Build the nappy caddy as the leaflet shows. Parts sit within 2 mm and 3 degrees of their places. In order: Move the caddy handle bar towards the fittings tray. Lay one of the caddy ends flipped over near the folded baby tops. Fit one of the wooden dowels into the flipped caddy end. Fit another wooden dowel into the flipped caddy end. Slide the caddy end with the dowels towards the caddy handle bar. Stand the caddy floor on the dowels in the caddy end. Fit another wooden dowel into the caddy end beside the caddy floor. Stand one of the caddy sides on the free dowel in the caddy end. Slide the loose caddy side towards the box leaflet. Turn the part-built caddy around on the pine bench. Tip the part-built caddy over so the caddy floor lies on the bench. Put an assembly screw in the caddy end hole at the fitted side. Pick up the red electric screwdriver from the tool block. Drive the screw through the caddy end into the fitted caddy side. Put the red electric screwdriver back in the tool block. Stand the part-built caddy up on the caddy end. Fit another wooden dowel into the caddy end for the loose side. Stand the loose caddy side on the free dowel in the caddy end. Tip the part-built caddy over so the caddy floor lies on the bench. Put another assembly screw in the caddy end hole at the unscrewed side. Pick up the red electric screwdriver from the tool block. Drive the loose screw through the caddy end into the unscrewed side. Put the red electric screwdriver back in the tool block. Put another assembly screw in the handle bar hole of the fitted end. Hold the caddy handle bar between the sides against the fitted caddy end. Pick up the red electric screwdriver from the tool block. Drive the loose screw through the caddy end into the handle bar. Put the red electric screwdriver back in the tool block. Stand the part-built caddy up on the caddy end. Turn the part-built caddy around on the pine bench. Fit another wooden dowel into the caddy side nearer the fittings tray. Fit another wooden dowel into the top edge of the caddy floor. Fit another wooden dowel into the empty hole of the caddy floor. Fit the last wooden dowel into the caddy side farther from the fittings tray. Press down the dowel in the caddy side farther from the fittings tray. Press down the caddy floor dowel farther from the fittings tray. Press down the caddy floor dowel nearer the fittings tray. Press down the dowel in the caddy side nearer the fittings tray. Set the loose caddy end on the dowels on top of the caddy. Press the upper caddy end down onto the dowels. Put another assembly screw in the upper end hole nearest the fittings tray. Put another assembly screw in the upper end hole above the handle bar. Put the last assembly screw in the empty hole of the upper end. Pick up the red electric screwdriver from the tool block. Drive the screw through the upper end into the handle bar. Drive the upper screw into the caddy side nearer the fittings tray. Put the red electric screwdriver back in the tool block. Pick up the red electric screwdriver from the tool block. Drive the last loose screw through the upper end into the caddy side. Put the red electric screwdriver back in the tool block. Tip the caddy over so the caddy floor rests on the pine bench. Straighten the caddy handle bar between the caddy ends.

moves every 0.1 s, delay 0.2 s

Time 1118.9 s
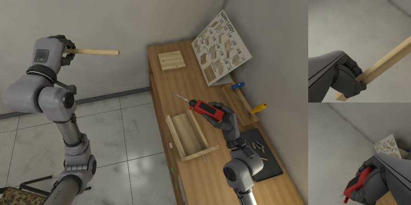C566 R550628292413501550550495587035t515520625i523571625m505571625r487570622l468565609e589637167 L424591339498568574489573432009t515465624i521442625m505442625r488442621l470443608e426643243 E500566

Ll498502500
Ll498502500
Ll498502500
Ll498502499
Ll498502499 B498501495
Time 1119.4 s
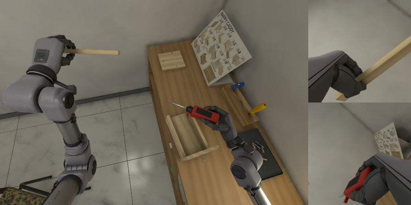C566 R550634292410504542542500591035t515520625i523571625m505571625r487570622l468565609e597633168 L424591339498568574489573432009t515465624i521442625m505442625r488442621l470443609e426643243 E500566

Ll498502500 B495503486
Ll498500500 B492505473
Ll498501500 B488507462
Ll498502500 B484509451
Ll498501500 B481511442
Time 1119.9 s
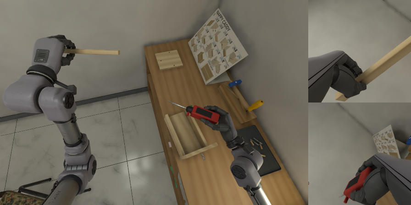C566 R550634292410504542542500591035t515520625i523571625m505571625r487570622l468565609e596633166 L424591339498568574489573432009t515465624i521442625m505442625r488442621l470443608e427643243 E500566

Ll498501500 B479513434
R499500500500500501500 Ll498502499 B477515426
Ll498502499 B476516421
Ll498501500 B475516419
Ll497500500 B475517418
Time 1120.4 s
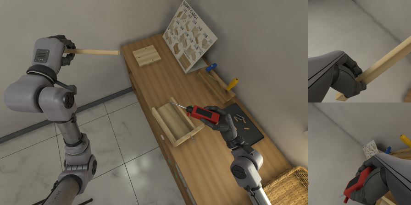C566 R550634292409503542542500591035t515520625i523571625m505571625r487570622l468565609e595633164 L424591339498568573490573432009t515465624i521442625m505442625r488443621l470443608e427643244 E500566

Ll497500500 B474517417
Ll498501500 B475517418
Ll498501500 B476516421
Ll498501500 B477515426
Ll498501500 B479513434
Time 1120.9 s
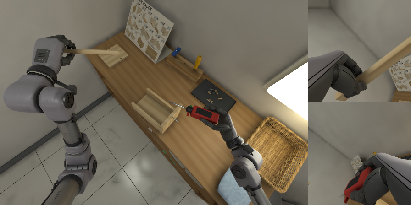C566 R550634292409503542542501591035t515520625i523571625m505571625r487570622l468565609e595633164 L424591339498568573490573432009t515465624i521442625m505442625r488442621l470443608e427643244 E500566

Ll498501500 B481511441
Rt506548478r500491497 Ll498501500 B485509451
Ll498501500 B488507462
Ll498501500 B492505474
Ll498502500 B495503485
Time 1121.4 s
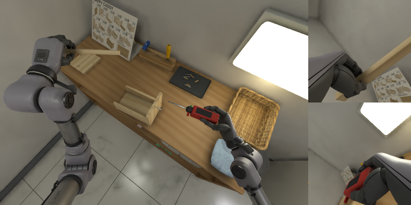C566 R550634292410503542542501591035t515520625i523571625m505571625r487570622l468565609e596633167 L424591339498568573490573432009t515465624i521442625m505442625r488442621l470443608e427643244 E500566

R500499501 Ll498502500
Ll498502500
Ll498502499
Ll498502499
Ll497502500
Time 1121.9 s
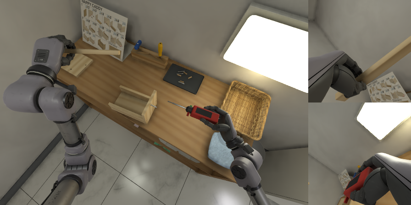C566 R550634292410503542542500591035t515520625i523571625m505571625r487570621l468565609e596633168 L424591339498568574490573432009t515465624i521442625m505442625r488442621l470443609e426643243 E500566

Ll497500500
Ll497501500
Ll497501500
Ll497501500
Ll497501500
R500500502 L500501500l497502500
R500506511 L503511501499502500500l497502500
R501514523 L507524501497504500500l497502500
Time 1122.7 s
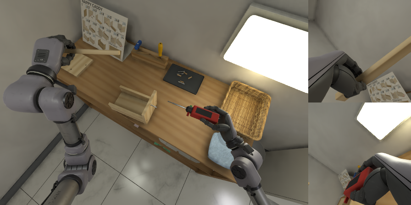C566 R550634292409503542542500591035t515520625i523571625m505571625r487570621l468565609e596633168 L424591339498568574490573432009t515465624i521442625m505442625r488442621l470443608e426643243 E500566

R500522532 L510539502495507500500l497502499
R500529533 L512547503494509500500l497502499
R500533525 L513553503493510500500l497501500
R500533513 L513552502493510500500l497500500
R501530501 L514553502493510500500l497500500
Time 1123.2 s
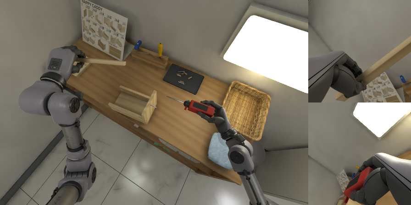C566 R550644304409503542542500591035t515520625i523571625m505571625r487570621l468565609e589642181 L428608339505573568482568429009t515465624i521442625m505442625r488442621l470443608e426648233 E500566

R500528493 L514552502493510500500l497501500
R501523487 L514552503493510500500l497501500
R501520485500499500500 L513552503493509500500r500504499l499499501
R501517483 L514553503493509500500
R500514483t505548478r500493498 L513551502493509500500
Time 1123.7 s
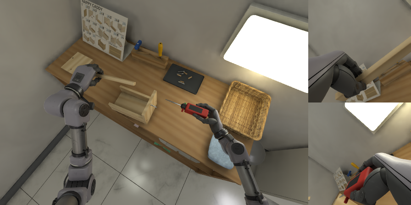C566 R550658303410503543543500590035t515520625i523571625m505571625r487570621l468565609e591641180 L436635340515581557468559425009t515465624i521442625m505442625r488442622l470442608e426650225 E500566

R500512482 L512546502494509500500m500510495r500505498l500502500
R500510484 L510539502495508500500
R500507487 L508530503496506499500
R500504490 L506522502497504499500
R500502494 L503512501
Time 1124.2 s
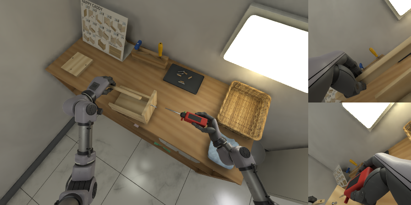C566 R549665294409503542542500591035t514520624i523570625m505571625r487571621l468565609e596637177 L442659340522586545457550425009t515465624i521442625m505442625r488442622l470443609e427651224 E500566

hold
hold
hold
hold
hold
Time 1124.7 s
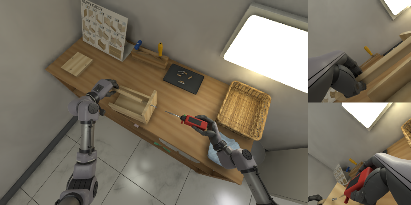C566 R549666292409503542542500591035t514520624i523570625m505571625r487571621l468565609e596636176 L444664341524587543456549425009t515465624i521442625m505442625r488442622l470443609e427651224 E500566

R499500500
hold
Lr500505498l500502500
hold
hold
R494499504 L506506498499499500500
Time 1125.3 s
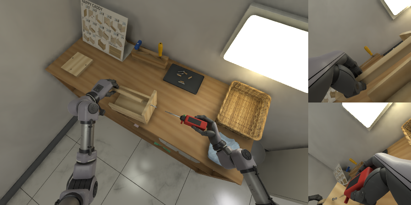C566 R549666292409503542542500591035t514520624i523570625m505571625r487571621l468565609e596637176 L444664341524587543456549425009t515465624i521442625m505442625r488442622l470443609e427651224 E500566

R489499507t507548478i498473491r500492498 L511513496498497500500l500502499
R487499509500500500500 L513516495498497499500
R490500507 L511512496498497499500
R493499505 L507507498l499501500
hold
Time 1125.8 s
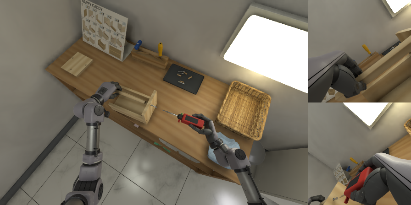C566 R545666295409503541541500591035t515520624i523571626m505571625r487571621l468565609e588642176 L448669339523588542459547422009t515465624i521442625m505442625r488443621l470444609e434652222 E500566

hold
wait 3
L499499501
Ll499502500
Ll499502500
Ll499502500
